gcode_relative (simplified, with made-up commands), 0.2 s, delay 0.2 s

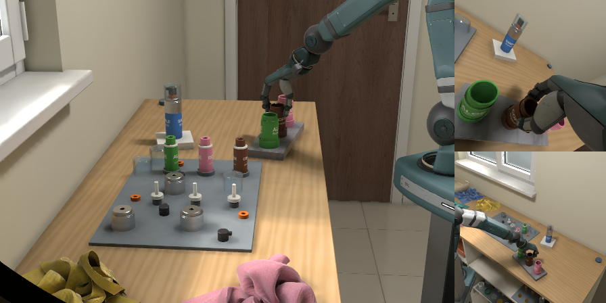R 259 -439 897, 0 0 -100, 38 -92 0, 38, tips 15 19 124, 24 73 125, 6 73 125. Base. Camera 1145 991 1411, -42 -83 -35, -89 46 -1

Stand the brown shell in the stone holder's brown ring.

G91 G1 X0.0 Y0.0 Z0.0 A0.0 B0.0 C0.0 S45.0
M100 (thumb) -1.2 -14.5 2.0
M100 (index) 0.6 9.9 1.0
M100 (middle) 0.0 9.3 1.5
